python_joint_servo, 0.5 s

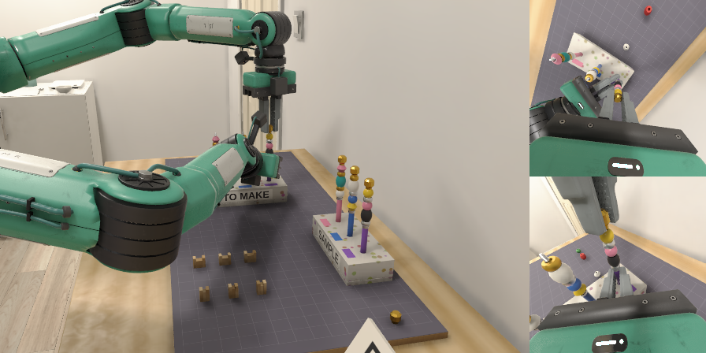R joints 78 18 -91 86 -132 22 -146, 712 140 84, 50 76 -41, 83 -55 0, 8. L joints 107 23 -105 69 -72 88 -24, 715 143 183, 0 0 -100, 93 37 0, 14. Torso joints 550. Base. Camera 497 -869 450, 19 92 -35, 98 -20 0
right.servo_j([1.368, 0.312, -1.591, 1.494, -2.297, 0.379, -2.547])
right.gripper.move(0.008)
left.servo_j([1.873, 0.400, -1.826, 1.211, -1.265, 1.541, -0.418])
left.gripper.move(0.014)
torso.move(0.550)
base.move(0.000, 0.000, 0.000)

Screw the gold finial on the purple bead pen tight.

right.servo_j([1.367, 0.313, -1.589, 1.495, -2.297, 0.377, -2.546])
right.gripper.move(0.000)
left.servo_j([1.836, 0.410, -1.752, 1.211, -1.320, 1.580, -1.509])
left.gripper.move(0.000)
torso.move(0.549)
